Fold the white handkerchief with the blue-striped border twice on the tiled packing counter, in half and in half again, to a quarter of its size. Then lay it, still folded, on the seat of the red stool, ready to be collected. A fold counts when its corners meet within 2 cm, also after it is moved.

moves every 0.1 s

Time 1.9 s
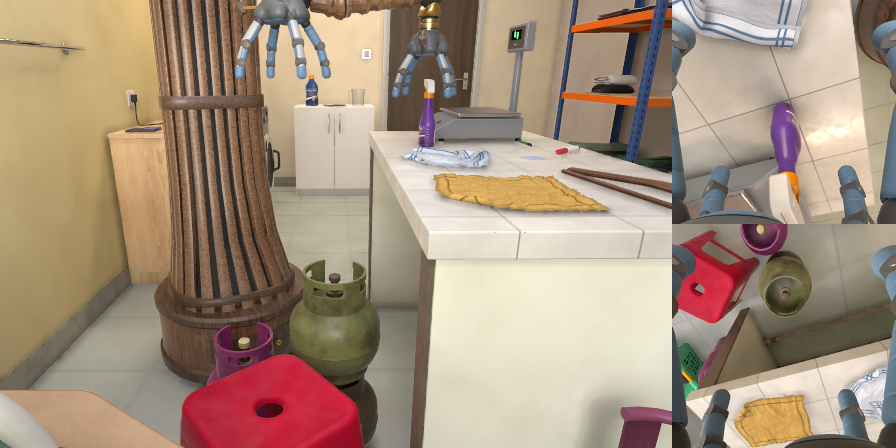C518 R468498541500600500590500544195t500390679i609500679m500609679r391500679e363432538 L568513628500600500410500456195t500610679i610500679m500390679r390500679e467447606

R499499501 L499499501
Le502494493
Le504486484
Le505481479
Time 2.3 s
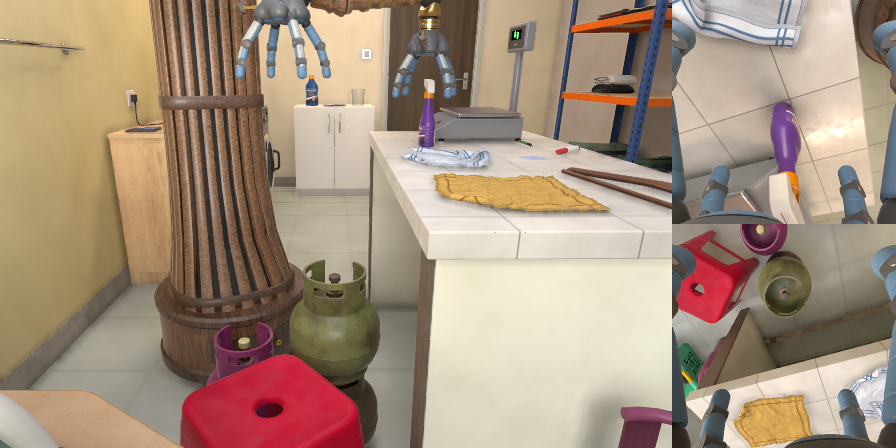C518 R468498541500600500590500544195t500390679i609500679m500609679r391500679e363432538 L568513628500600500410500456195t500610679i610500679m500390679r390500679e467444603

Le506479479
Le507479479
Le507478480
Le508477481
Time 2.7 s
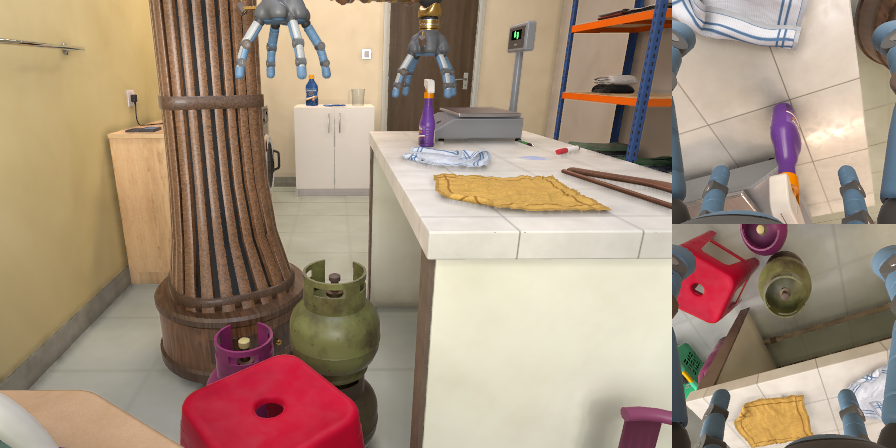C518 R468498541500600500590500544195t500390679i609500679m500609679r391500679e363432538 L568513628500600500410500456195t500610679i610500679m500390679r390500679e470435594

Le509476482
Le510477483
Le510476484
Le511476485
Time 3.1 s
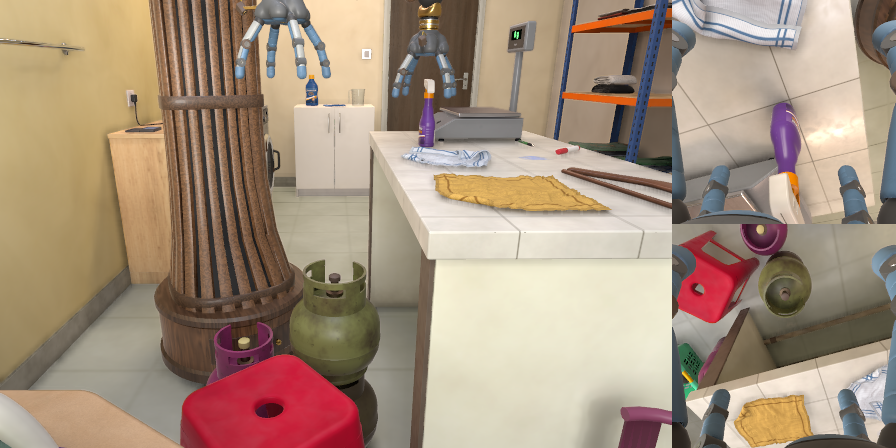C518 R468498541500600500590500544195t500390679i609500679m500609679r391500679e363432538 L568513628500600500410500456195t500610679i610500679m500390679r390500679e475425586

Le512475485
R501500503 L499498498e510476487
R510503510500499500500 L499496489500501500500e502483490
R520508519500497500500 L499494478500502500500e494490493
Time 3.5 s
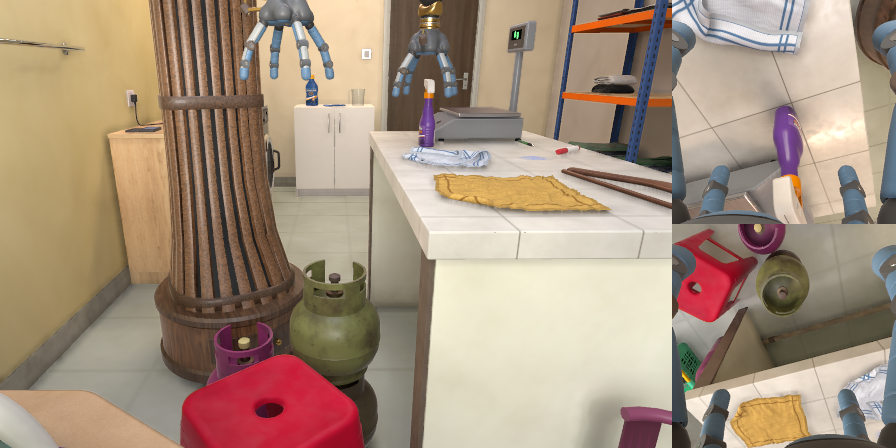C518 R471499543500600500589500545195t500390679i609500679m500609679r391500679e366432539 L568512624500600500410500457195t500610679i610500679m500390679r390500679e479415581

R529511527500496500500 L499493468500503500500e488491493
R535512532499496499500 L499492462500505500500e488491493
R538513534499496499500 L502494461500507500500e491493494
R538513534500496499500 L505496461500510500500e496495496
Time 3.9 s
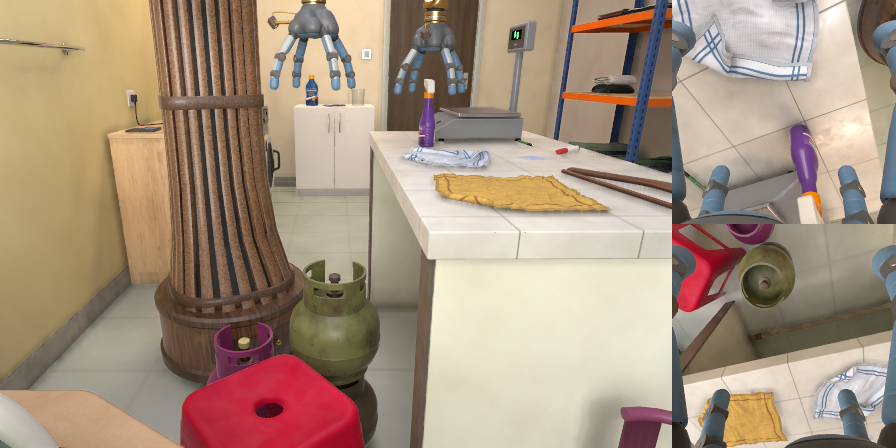C518 R487505557499600500586501551195t500390679i609500679m500609679r391500679e381432543 L569510607500600500406500465195t500610679i610500679m500390679r390500679e474412578

R538513534500496499500 L511499462500513500500e505492497
R536513532500496499500 L515503464500515500500e516483495
R532511529500497499500 L515507469499516500500e520483496
R527509525500497499500 L513509472499518499500e518489499
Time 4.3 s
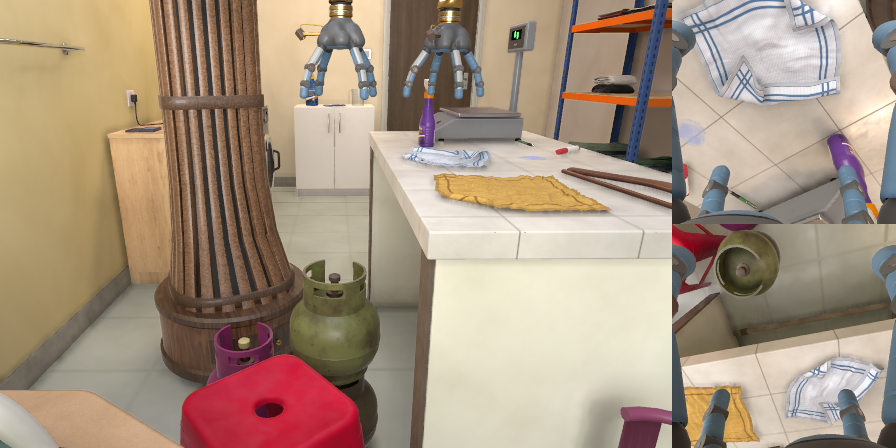C518 R501510569499600500584501555195t500390679i609500679m500609679r391500679e399430551 L575511593499600500401499485195t500610679i610500679m500390679r390500679e479406576

R521507521500497498500 L511511477500518499500e515499503
R517506517500498498500 L510512481500518499500e516502505
R514505514 L509514485499518499500e516506507
R513504513500499499500 L509514486499517499500e518502506
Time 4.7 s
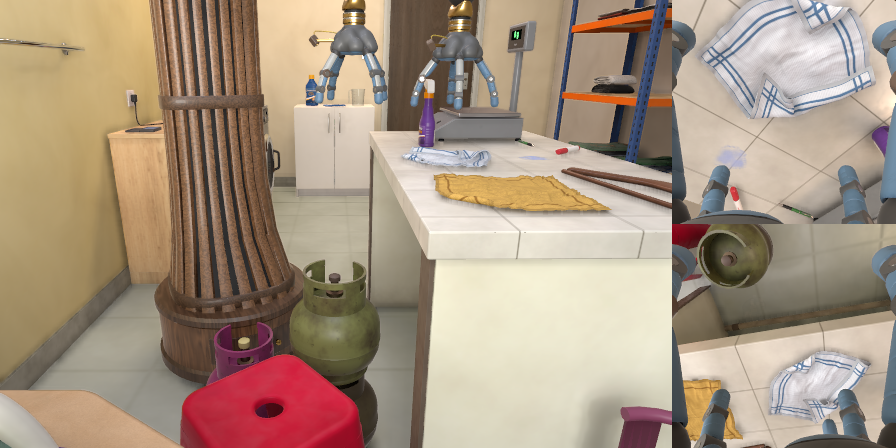C518 R511514578500600500582500558195t500390679i609500679m500609679r391500679e408429557 L582519584500600500401500517195t500610679i610500679m500390679r390500679e485406578

R510503511500498499500 L508515489500517500500e518504507
R508502508 L508514491499516500500e518504508
R505501505 L506512494499513499500e514505507
R501500503 L503507496499509499500
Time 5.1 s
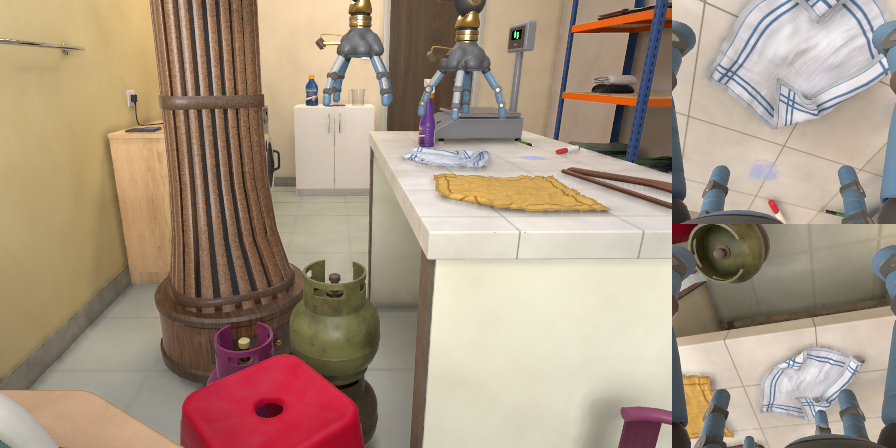C518 R514515581500600500581500559195t500390679i609500679m500609679r391500679e413428560 L585524580500600500407500537195t500610679i610500679m500390679r390500679e491407580

R499499502 L499503499
R498499501
L499498501500500500500
hold
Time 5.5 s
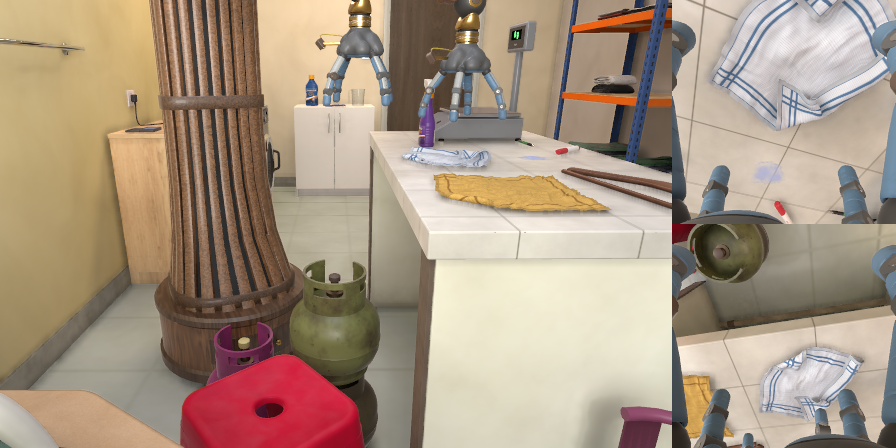C518 R514515581500600500581500559195t500390679i609500679m500609679r391500679e413428561 L585525579500600500409500540195t500610679i610500679m500390679r390500679e492408581

hold
hold
L498499501
R497498501 L497498502
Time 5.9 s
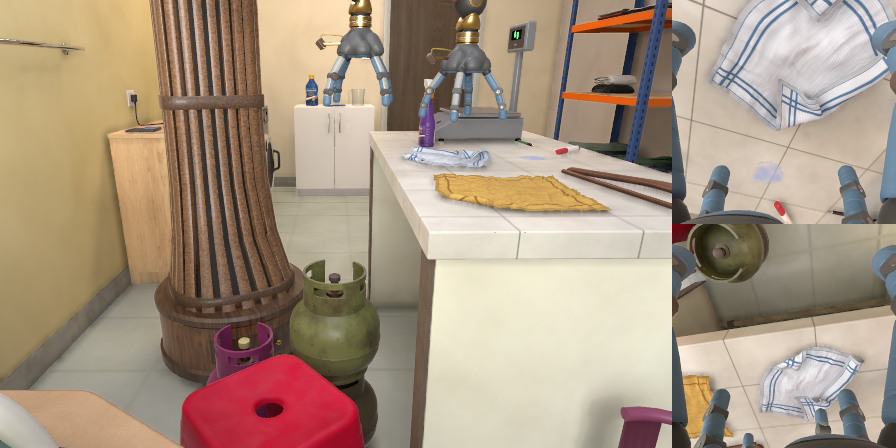C518 R515515581500600500581500559195t500390679i609500679m500609679r391500679e413428561 L586526579500600500408500540195t500610679i610500679m500390679r390500679e492408581

L497497502
L498497501
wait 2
Lt500502498i499500499m500501499r501500499
Lt500485505i486500504m500514504r514500504
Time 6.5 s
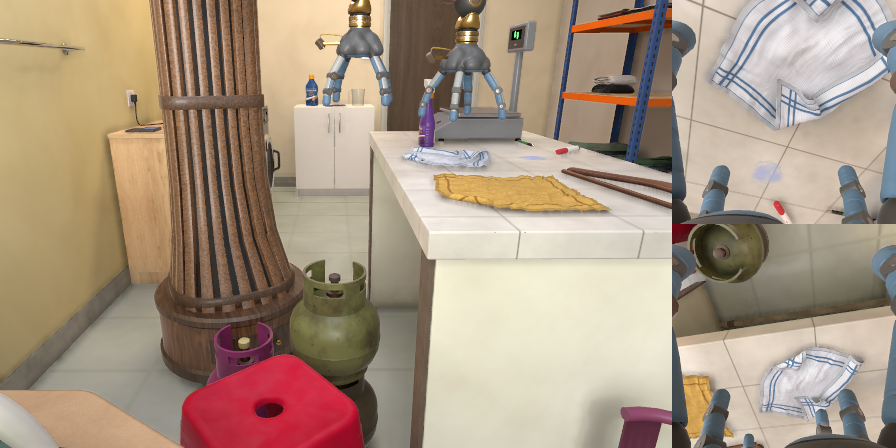C518 R514515581500600500581500559195t500390679i609500679m500609679r391500679e413428561 L585525580500600500408500540195t500610678i609500679m500391679r391500679e492407581

Lt500478507i486500504m500514504r514500504
Lt500478506i486500504m500514504r514500504
Lt500478504i486500503m500514503r514500503
Lt500478503i486500503m500514503r514500503
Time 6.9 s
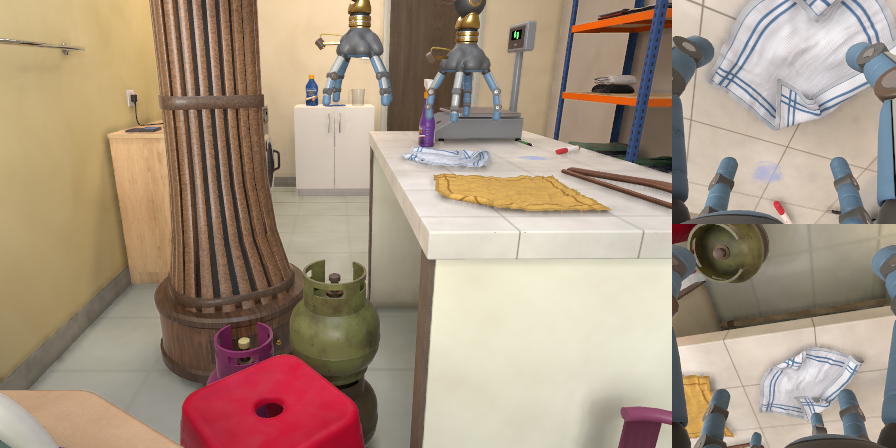C518 R514515581500600500581500559195t500390679i609500679m500609679r391500679e413428560 L585525580500600500408500540158t500584686i593500683m500407683r407500683e492407581

Lt500478502i486500502m500514502r514500502
Lt500478500i486500501m500514501r514500501
Lt500479499i485500501m500515501r515500501
Lt500484498i486500500m500514500r514500500
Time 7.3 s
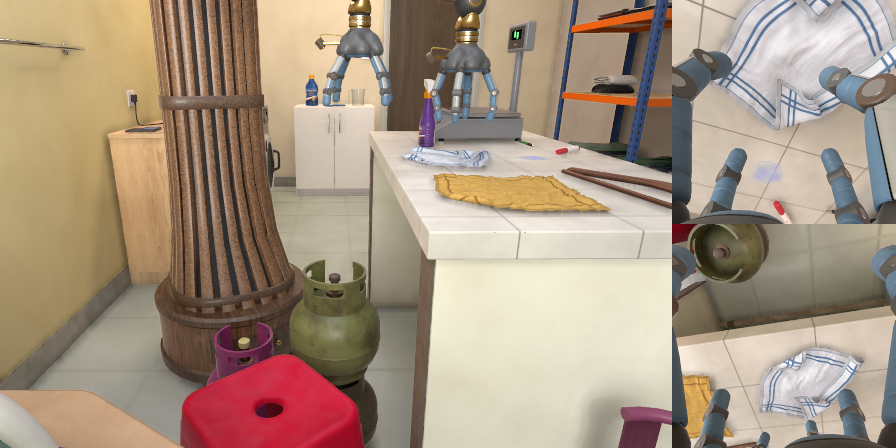C518 R514515581500600500581500559195t500390679i609500679m500609679r391500679e413428560 L585525580500600500408500540117t500559687i577500685m500423685r423500685e492407581

Lt500488497i486500500m500514500r512500500
Lt500491496i486500499m500514499r508500499
Rt500498498i500500499m500500499r500500499 Lt500492496i486500499m500514499r506500499
Rt500513504i486500504m500486504r514500504 Lt500492495i486500498m500514498r505500498
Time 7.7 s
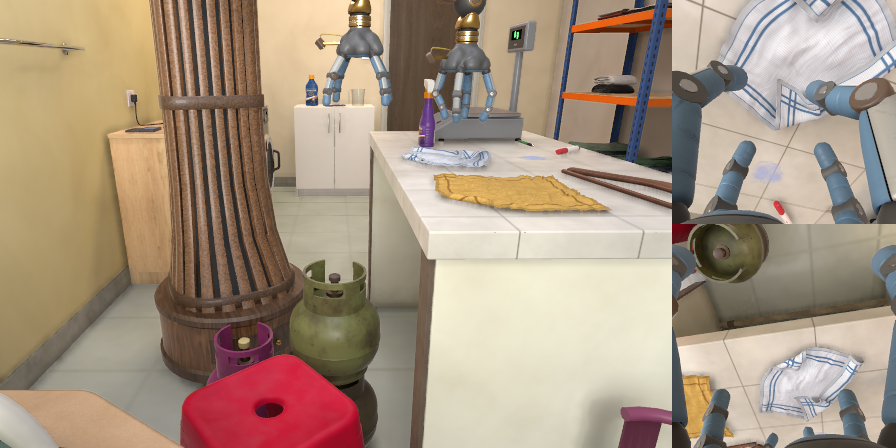C518 R514515581500600500581500559195t500390679i609500679m500609679r391500679e413428560 L585525580500600500408500540079t500541683i558500685m500442685r437500685e492407581

Rt500522507 Lt500494496i486500497m500514497r505500498
Rt500522506i486500504m500486504r514500504 Li486500497m500514497r505500498
Rt500522505i486500503m500486503r514500503 Li486500496m500514496r505500498
Rt500522503i486500503m500486503r514500503 Li487500496m500512497r505500498
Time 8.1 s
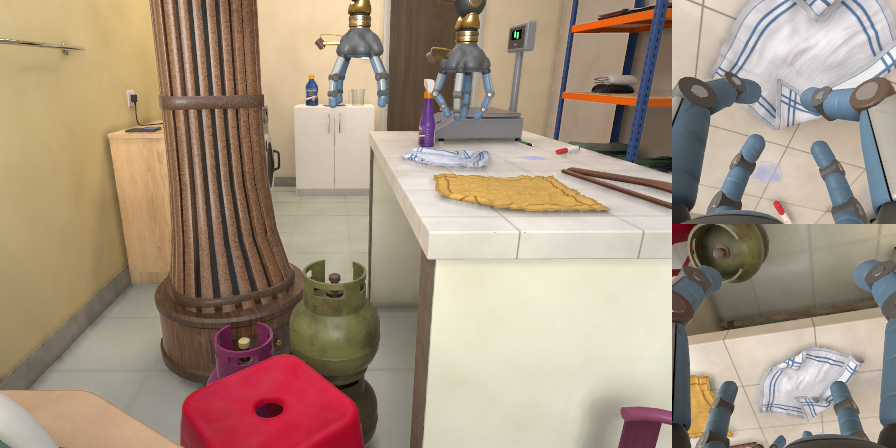C518 R514515581500600500581500559158t500415686i593500683m500593683r407500683e413428560 L585525580500600500408500540056t500535679i541500681m500459681r443500682e492407581

Rt500522502i486500502m500486502r514500502 Li487500496m500509498r505500498
Rt500522500i485500501m500485501r515500501 Li487500495m500505499r504500498
Rt500521499i485500501m500485501r515500501 Li487500494r504500498
Rt500516498i486500500m500486500r514500500 Li488500494
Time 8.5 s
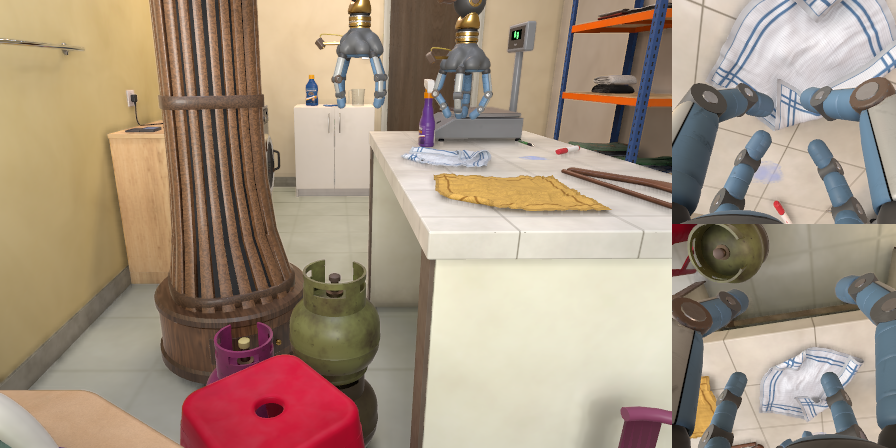C518 R514515581500600500581500559111t500444687i575500686m500575686r425500686e413428560 L585525580500600500408500540048t500535679i525500675m500467679r449500680e492407581

Rt500512497i486500500m500486500r511500500 Li488500493
Rt500509496i486500499m500486499r508500499 Li488500493
Rt500509496i486500499m500486499r506500499 Li489500493
Rt500509495i486500498m500486498r505500498 Li489500492
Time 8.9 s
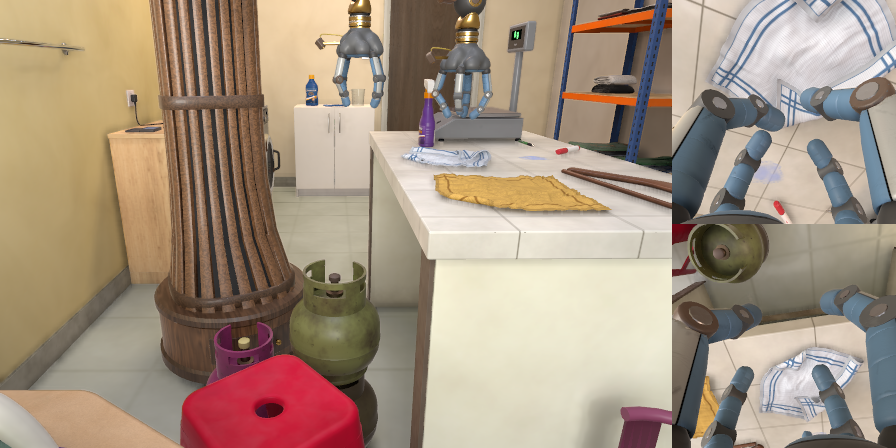C518 R514515581500600500581500559080t500459683i558500685m500558685r437500685e413428560 L585525580500600500408500540048t500535679i511500667m500467679r450500679e492407581

R498504501i486500497m500486497r504500498e503503501 L499503500i489500492e504506502
R498512501i486500497m500486497r504500498e503511501 L499512500i490500492e504514502
R498519500t500501499i486500496m500486496r505500498e503518502 L498520501i490500491e503522502
R499523500i487500496m500487496r505500498e503521503 L499523501i491500491e503525503
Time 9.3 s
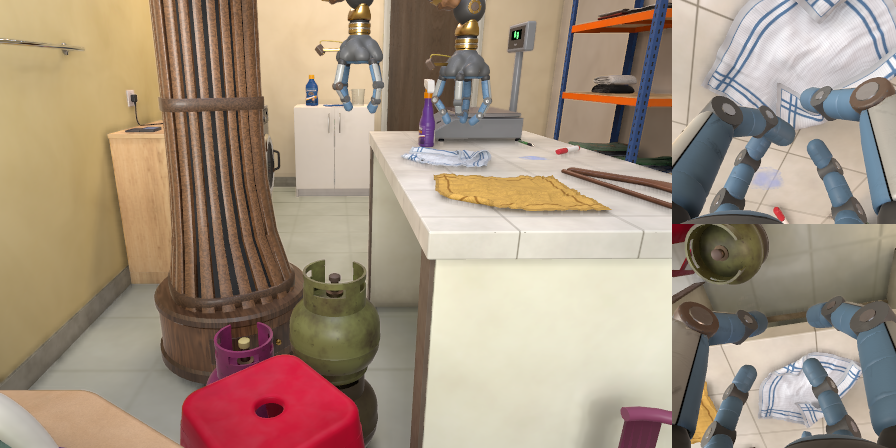C518 R514521581500600500581500559056t500465679i541500681m500541681r443500682e413433561 L585531580500600500408500540048t500535679i498500657m500467679r450500679e492413581

R498525500i487500496r505500498e503521503 L499524501i491500491e504525504
R498521501i487500495r504500498e502519502 L499520501i492500490e503522502
R498515501i487500495r504500498e502518500 L498515501i492500490e502519500
R498509500i488500494e502514499 L498508500i492500490e501515499
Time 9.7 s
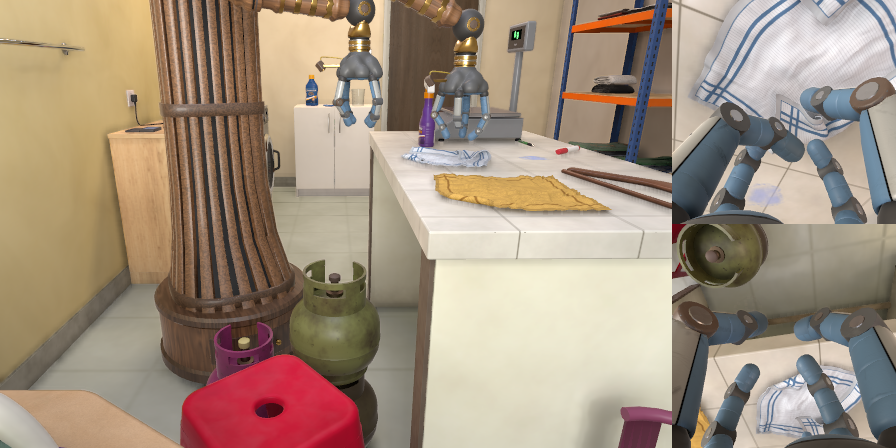C518 R514531581500600500581500559048t500465679i525500676m500533679r448500680e413442561 L585541580500600500408500540048t500535679i488500645m500467679r450500679e492422581

Ri488500493r502500499e503506500 Li493500490e502507500
Ri488500493 Li493500490
Ri489500493 Li494500489
Ri489500492 Li494500489
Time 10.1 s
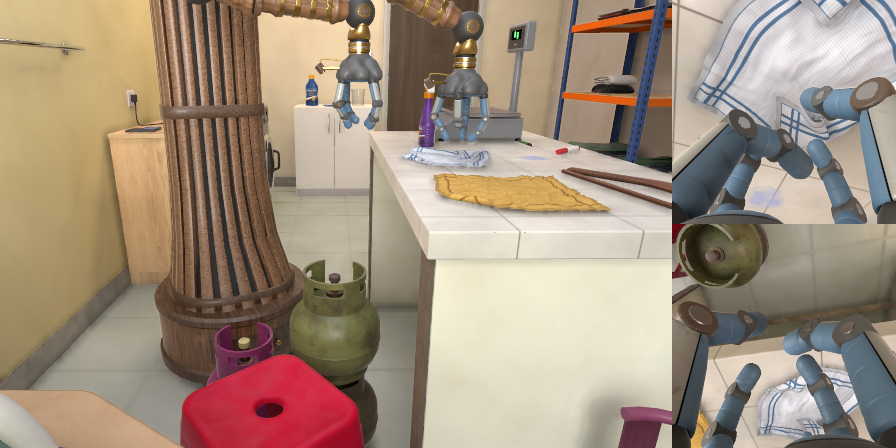C518 R514531581500600500581500559048t500465679i512500669m500532679r450500679e413444560 L585541579500600500408500540048t500535679i480500635m500467679r450500679e492423580

Ri489500492 Li495500489
Ri490500492 Li495500489r506500501
Ri490500491 Li497500491
Ri491500491 Li499500493r513500496
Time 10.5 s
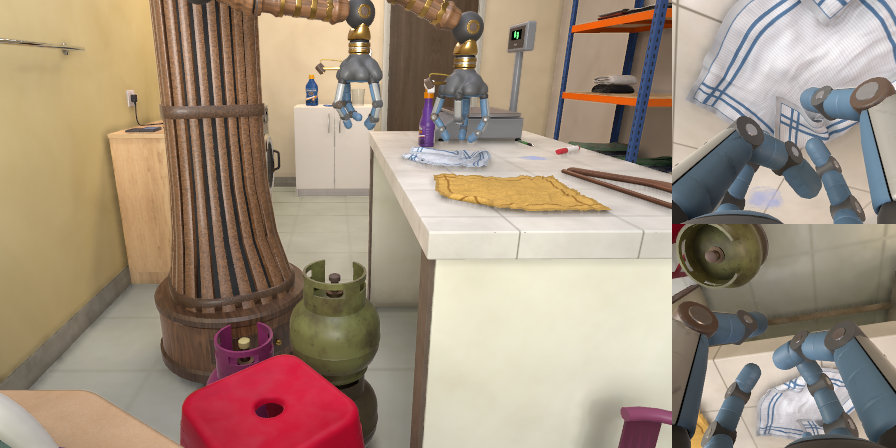C518 R514532581500600500581500559048t500465679i498500658m500532679r450500679e413444560 L585541580500600500408500540048t500535679i474500620m500467679r454500680e492423581

Ri491500491 Li500500495r513500496
Ri491500490 Li501500495r513500495
Ri492500490 Lr512500495
Ri492500490 Lr512500494
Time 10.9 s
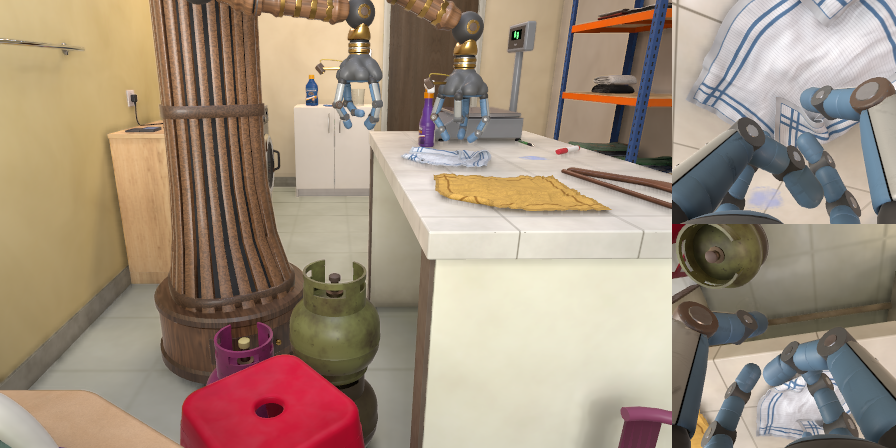C518 R514531581500600500581500559048t500465679i487500646m500532679r450500679e413444560 L585541580500600500408500540048t500535679i474500614m500467679r469500674e492423581

Ri493500490 Lr512500494
Ri493500489 Lr512500494
Ri494500489 Lr511500493
Ri494500489 Lr511500493
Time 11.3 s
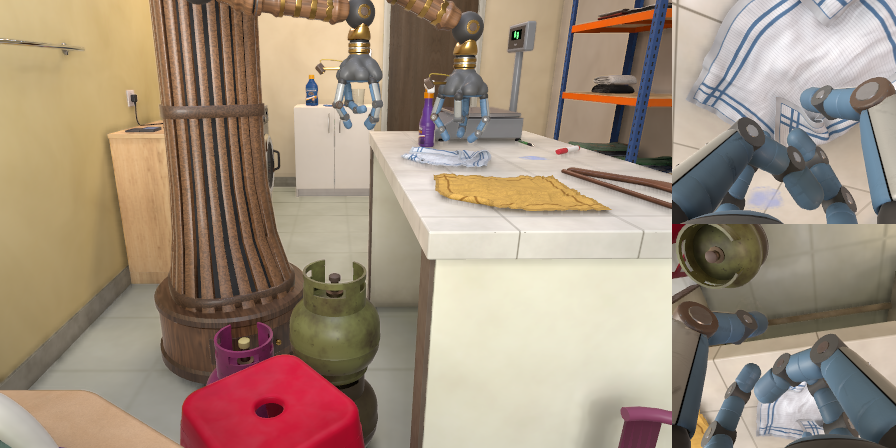C518 R514532581500600500581500559048t500465679i479500633m500532679r450500679e413444560 L585541580500600500408500540048t500535679i474500613m500467679r484500667e492423581

Ri495500489 Lr510500492
Ri496500490 Lr510500492
Ri498500491r506500501 Lr510500492
Ri499500493 Lr509500493
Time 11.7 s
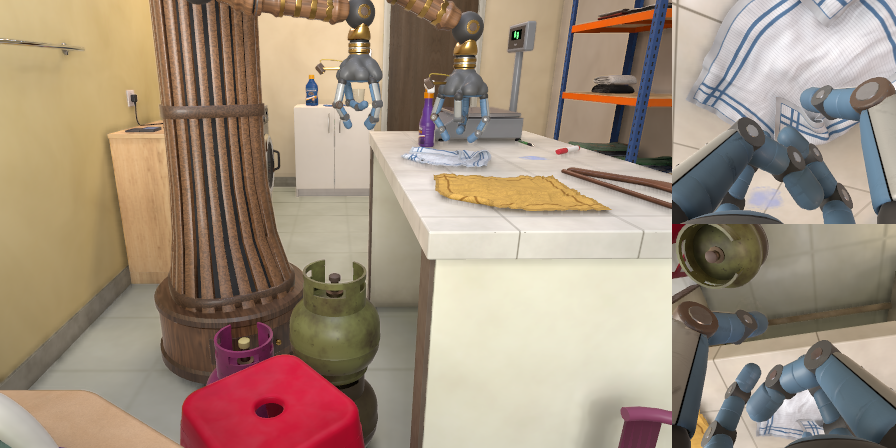C518 R514532581500600500581500559048t500465679i474500621m500532679r451500679e413444560 L585541580500600500408500540048t500535679i474500613m500467679r496500657e492423581

Ri500500494r513500496 Lr508500493
Ri500500495r513500496 Lr508500494
Rr513500495 Lr507500494
Rr512500495 Lr507500495
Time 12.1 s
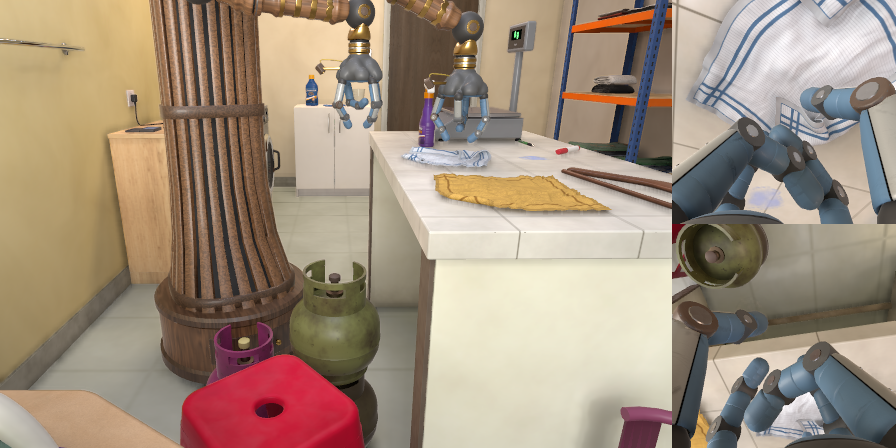C518 R514532581500600500581500559048t500465679i474500614m500532679r465500676e413444560 L585541580500600500408500540048t500535679i474500613m500467679r505500649e492423581

Rr512500494 Lr507500495
Rr512500494 Lr507500495
Rr512500493 Lr507500494
Rr511500493 Lt500497499r507500494
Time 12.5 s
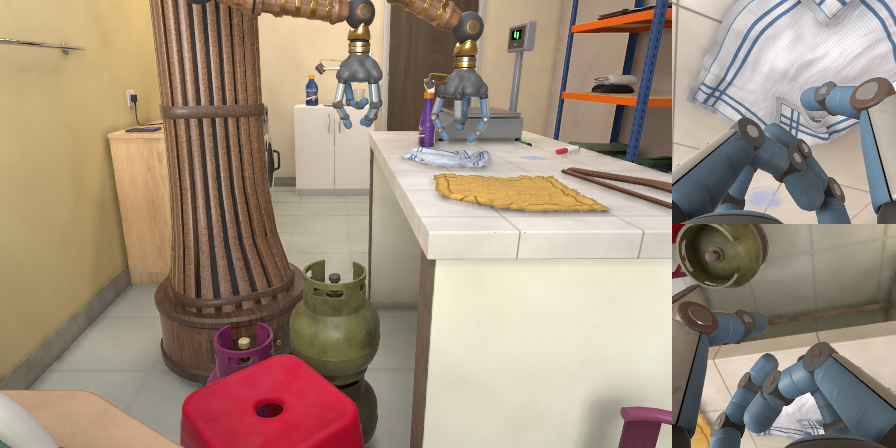C518 R514532581500600500581500559048t500465679i474500614m500532679r478500670e413444560 L585541580500600500408500540048t500535679i474500612m500467679r511500646e492423581

Rr511500493 Lt500495497i500500501r507500493
Rr510500492 Lr507500492
Rr510500492 Lt500497498r507500492
Rr510500492 Lt500499499r507500492e506496500
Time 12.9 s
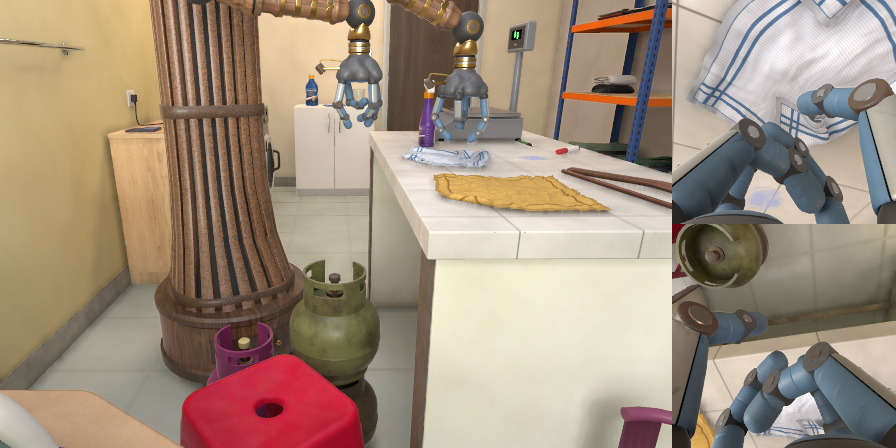C518 R514532581500600500581500559048t500465679i474500614m500532679r493500659e413444560 L585541580500600500408500540043t500530676i474500611m500467679r516500643e492423581

Rr508500493 L499499501r507500491e511487498
Rr508500494 Le516479497
Rr507500494 Lr507500491e518475497
R499499501r507500495 Le518478499
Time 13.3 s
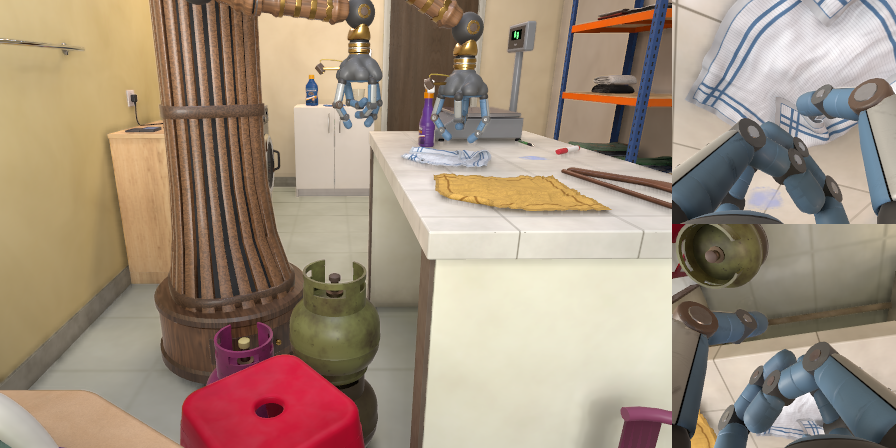C518 R514532581500600500581500559048t500465679i474500614m500532679r503500651e412444560 L585542580500600500408500540043t500530675i474500611m500467679r516500642e497415579

Rr507500495 Le520478501
Rr507500495 Lr507500491e520478502
Rr507500495 Le519480503
Rr507500494 Le521482505
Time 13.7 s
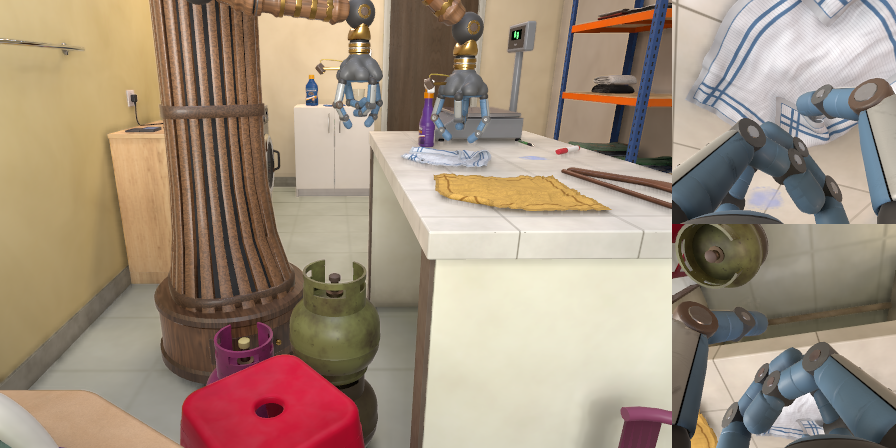C518 R514532581500600500581500559048t500465679i474500613m500532679r510500646e413444560 L585542580500600500409500540043t500530675i474500611m500467679r516500642e505404579

Rt500503498r507500494 Le520483506
Rt500505497r507500493 Le519485507
Ri501500501r507500493 Le519487508
Rt500503498r507500492 Le519488509
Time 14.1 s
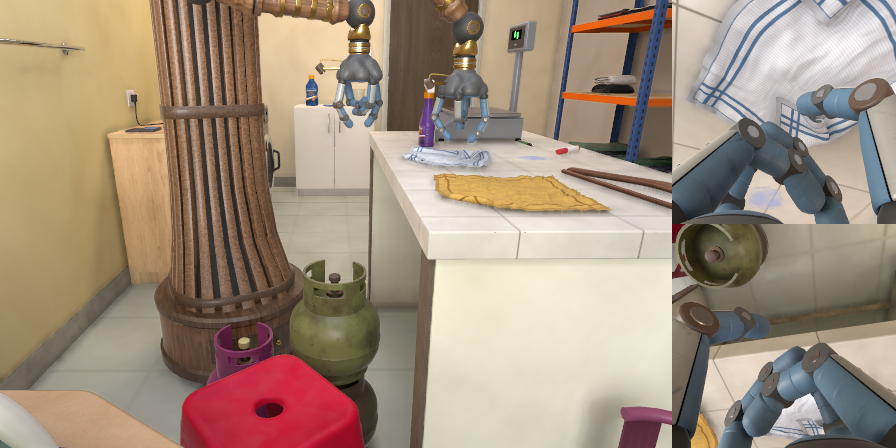C518 R514531581500600500581500559044t500469677i473500612m500532679r514500644e413444560 L585542580500600500409500540043t500530675i474500611m500467679r516500642e513395581

Rr507500492 L499498501501500500500e517490509
Rr507500491 L500498501503502498500e509495505
L501498501505504496500
L501499501506505495500
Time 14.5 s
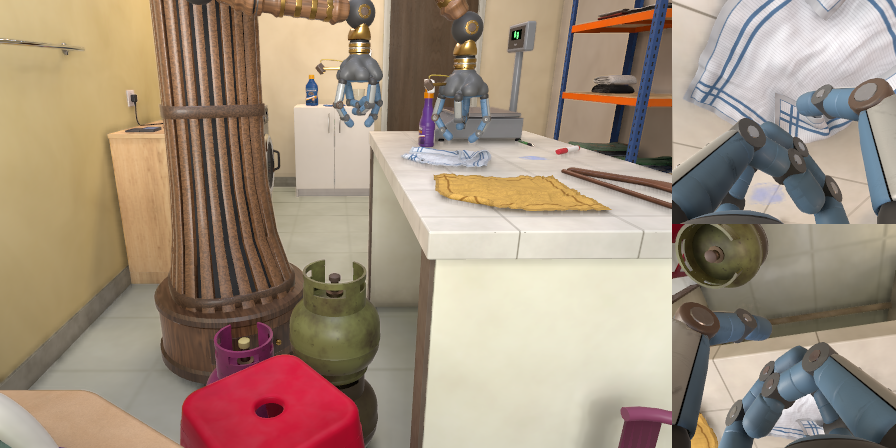C518 R514532581500600500581500559042t500471675i474500610m500532679r516500642e412444560 L586541580502600503409501542043t500530675i474500611m500467679r516500642e516391582

L501500501507506494500
L500501501508506494500
Rr507500491 L501501502508506494500
L502502502507505494500
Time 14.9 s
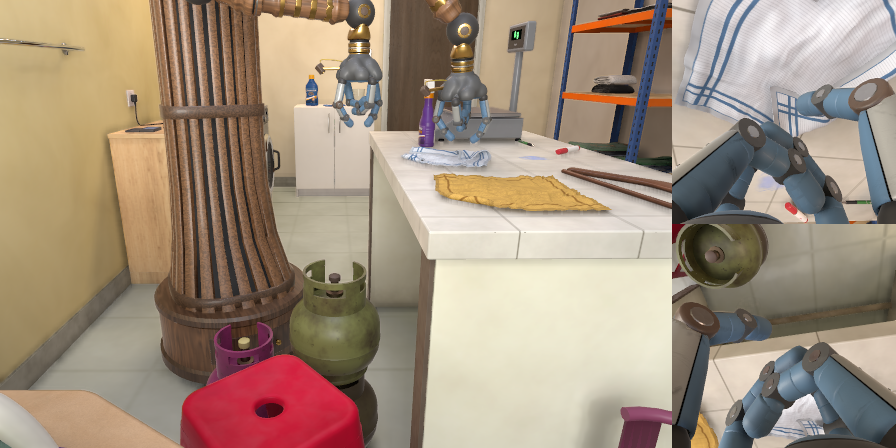C518 R514531581500600500581500559042t500471675i474500610m500532679r516500642e413444560 L588542581512598514414503552043t500530675i474500611m500467679r517500642e507397578

L502502502507505494500
L501504502507506494500e483522498
L501505502507506494500
L502508502507506494500
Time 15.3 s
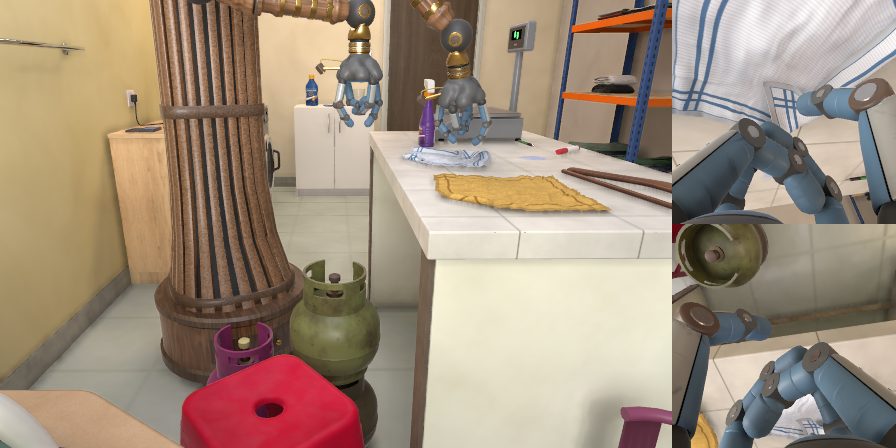C518 R514531581500600500581500559042t500471675i474500610m500532679r516500642e413444560 L589544581520595522419504558043t500530675i474500611m500467679r517500642e499404576

L501512502507506494500
L501515501506504495500
L500517501504503496500
L499514502
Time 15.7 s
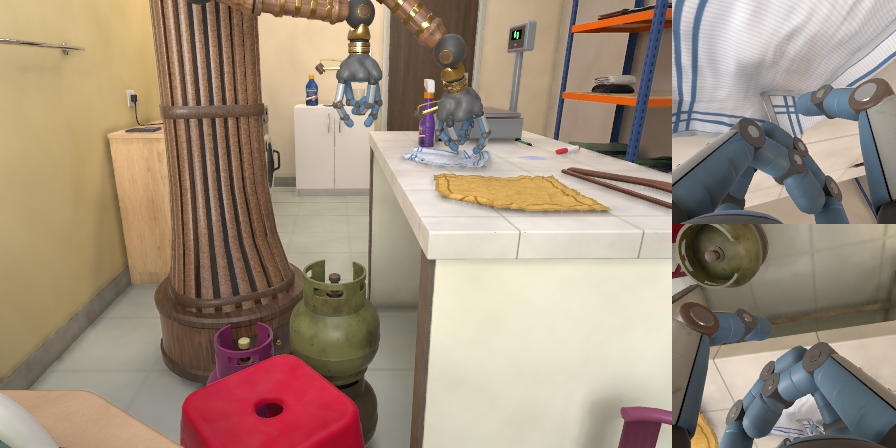C518 R514531581500600500581500559042t500471675i474500610m500532679r516500642e413444561 L591550582529591530423503564043t500530675i474500611m500467679r517500642e493417578

L498510501
L499506500e508507506
L499506501e510504506
hold
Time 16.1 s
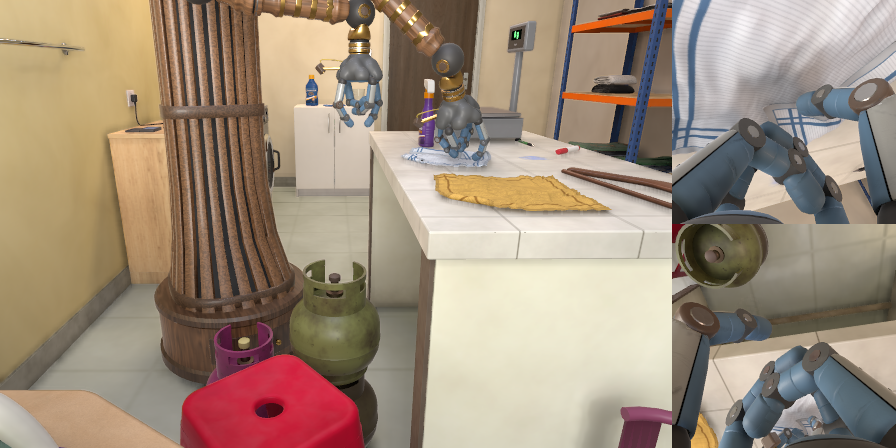C518 R514531581500600500581500559042t500471675i474500610m500532679r516500642e413444561 L591555582530590530424504565043t500530675i474500611m500467679r517500642e495420580

L498500502
hold
Lm501500500
Lm502500500
L499499501m503500500
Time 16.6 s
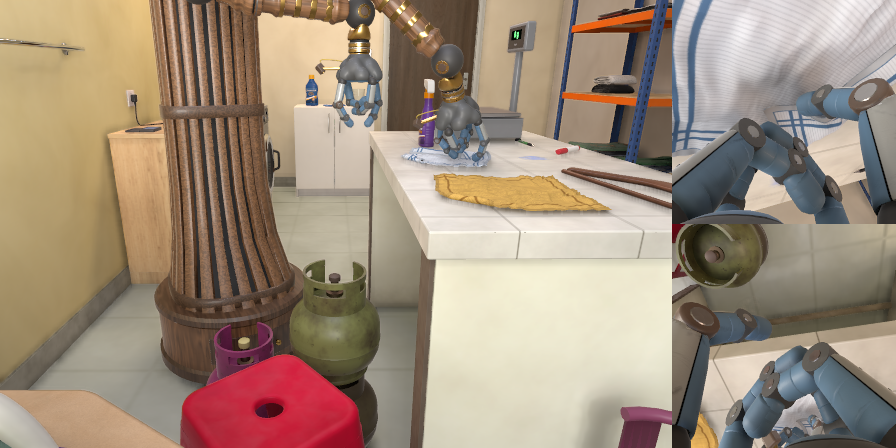C518 R514531581500600500581500559042t500471675i474500610m500532679r516500642e413444561 L591555582531590530424504565043t500530675i474500611m499468679r517500642e495420580

Le501508504
L499498501m504500500
hold
hold
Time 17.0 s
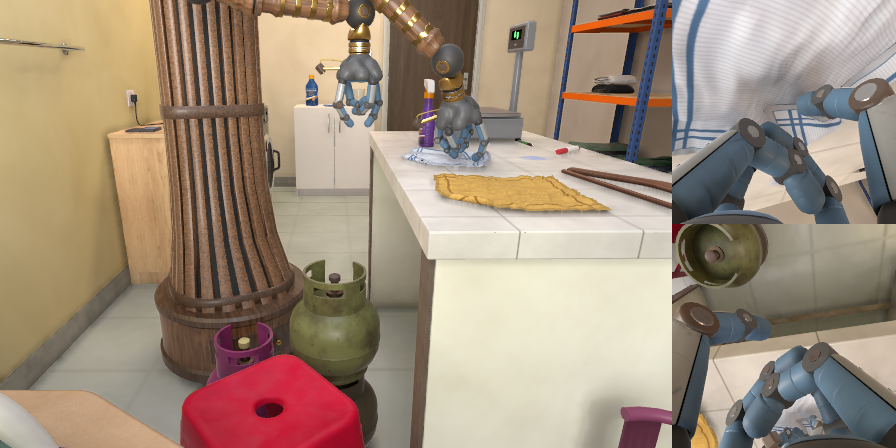C518 R514531581500600500581500559042t500471675i474500610m500532679r516500642e413444561 L591555582530590530424504565042t500530675i474500610m501468679r517500642e494421580

Lm501500501
Lt500493503m500500501
Lt500495504m499506501
Lt500495504m498506501
Lt500495503
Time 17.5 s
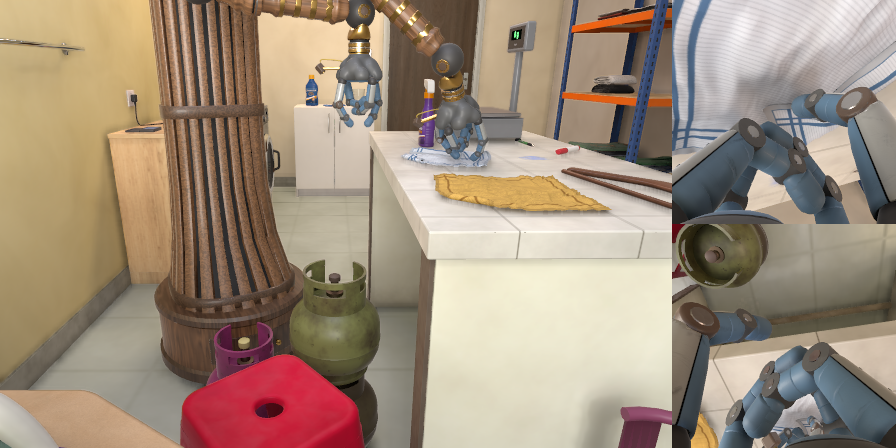C518 R514531581500600500581500559042t500471675i474500610m500532679r516500642e413444561 L591555582530590530424504565031t500524679i474500611m500473680r517500642e494420580

Lt500495503m499506500
Lt500495502m500506500
Lt500489498m501506500
Lt500481492m501506500
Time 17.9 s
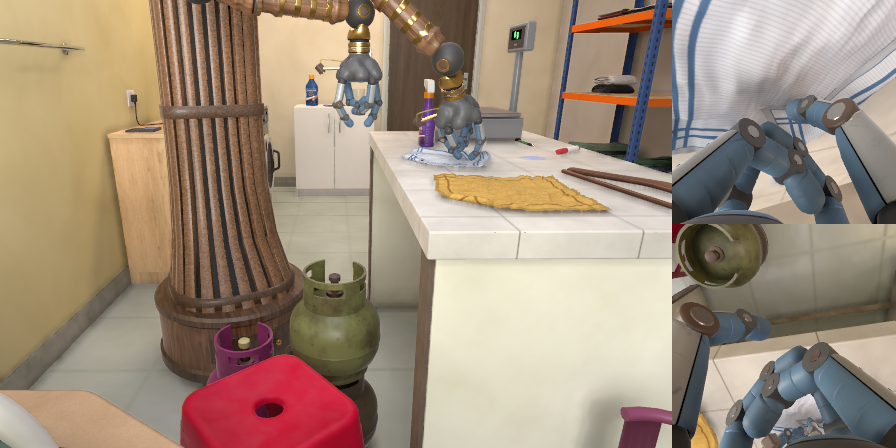C518 R514531581500600500581500559042t500471675i474500610m500532679r516500642e413444561 L591555582530590530424503565015t500513680i474500610m500479680r517500642e494420580

Lt500480490m500507499
Lt500482490m500507499
Lt500495496m501507498
Lt500501499m503508497
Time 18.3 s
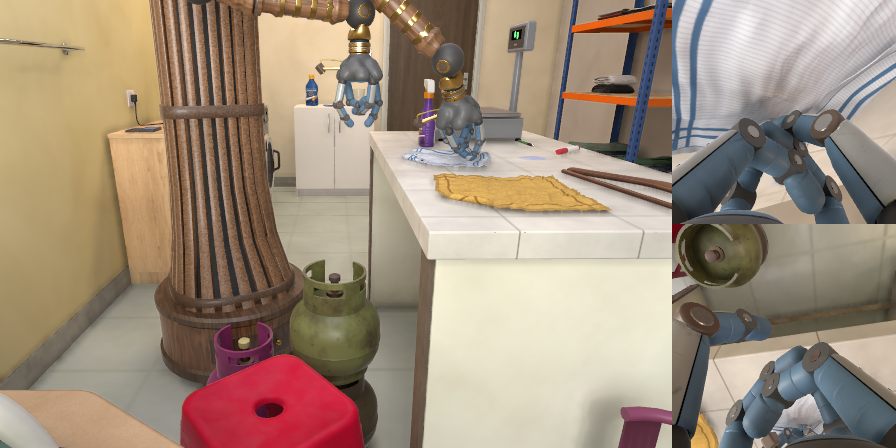C518 R514531581500600500581500559042t500471675i474500610m500532679r516500642e413444560 L591555582530590530424504565000t500497671i474500610m499484680r517500642e494420580

Lm503509497
hold
Lm502506497
hold
Lt500499499
L499495502
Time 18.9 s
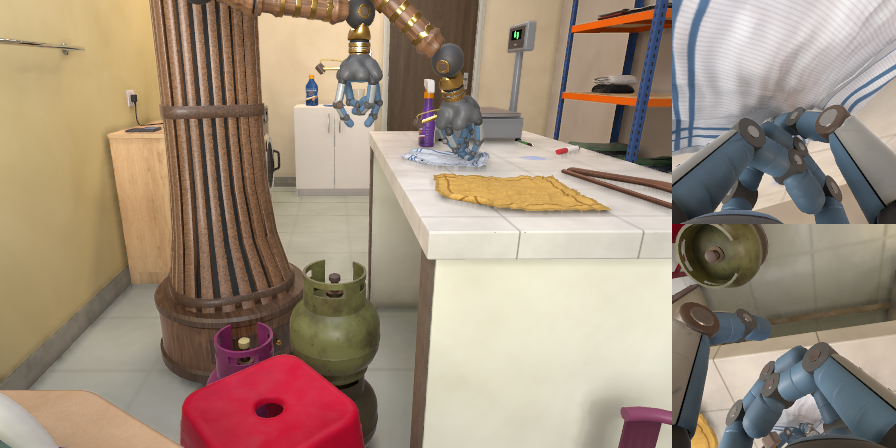C518 R514531581500600500581500559042t500471675i474500610m500532679r516500642e413444561 L591555582530590530424504565000t500501672i474500611m500488679r517500642e494421580

L499489502
L501484502
L502481504499500501500
L504481505498501504500e507488499
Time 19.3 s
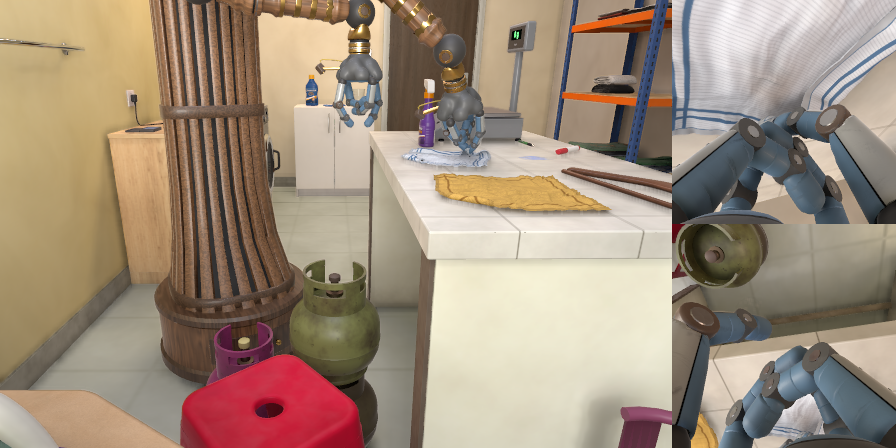C518 R514531581500600500581500559042t500471675i474500610m500532679r516500642e413444560 L592549583529591529424503565000t500501672i474500610m501488679r517500642e494415578

L506482506497501506500e512489501
L506485507496501506500e515490502
L504489506496501506500e516492504
L502493504
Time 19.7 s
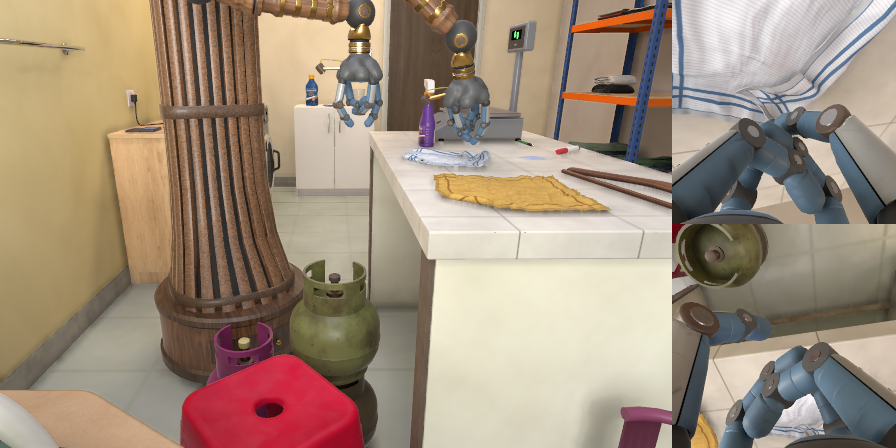C518 R514531581500600500581500559042t500471675i474500610m500532679r516500642e413444561 L594544586521595523425500566000t500501672i474500610m501487679r517500642e499409578

L500497502499500501500
hold
hold
Lt500510503m500494501
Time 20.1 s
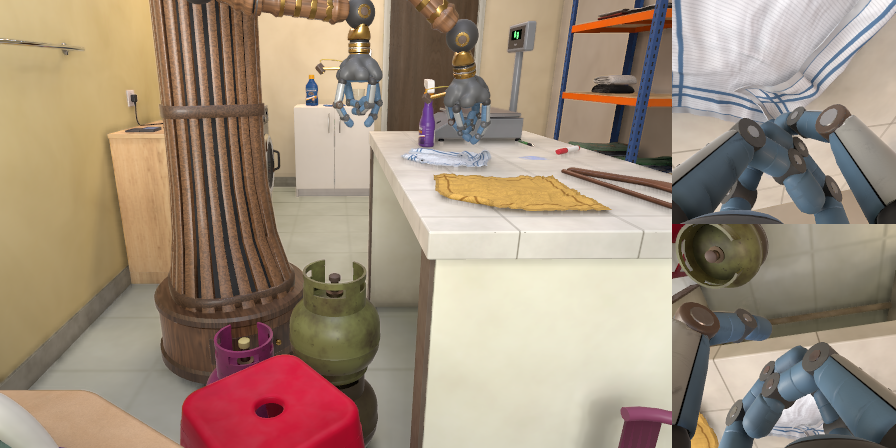C518 R514531581500600500581500559042t500471675i474500610m500532679r516500642e413444561 L594543586521595523425500566000t500501672i474500610m501487679r517500642e500408578

hold
Lt500510503m499494501
Lt500510503m499494501
Lt500510502m499494500
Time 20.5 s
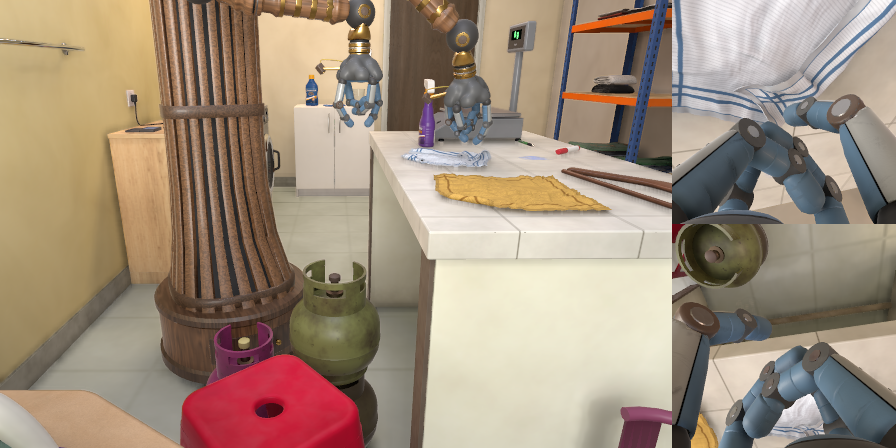C518 R514531581500600500581500559042t500471675i474500610m500532679r516500642e413444561 L594544586521595523425500566016t500515676i474500610m500480680r517500642e500408578

Lt500510502m500494500
Lt500510501m500494500
Lt500510501m500494500
Lt500510501m500494500
